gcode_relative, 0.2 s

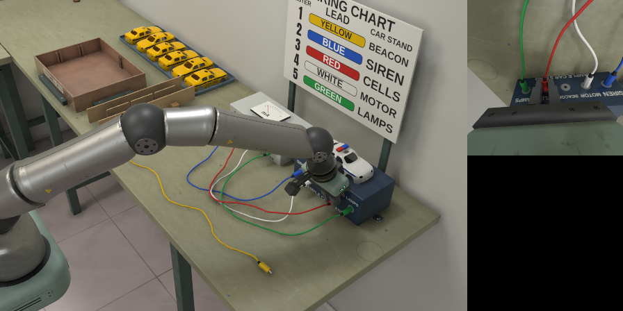R 724 -330 49, 37 0 -93, 1 100 0, 12. Camera -21 -924 919, 47 63 -62, 80 -60 0

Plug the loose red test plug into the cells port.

G91 G1 X-0.5 Y-0.2 Z-0.2 A0.0 B-0.1 C0.0 S23.6
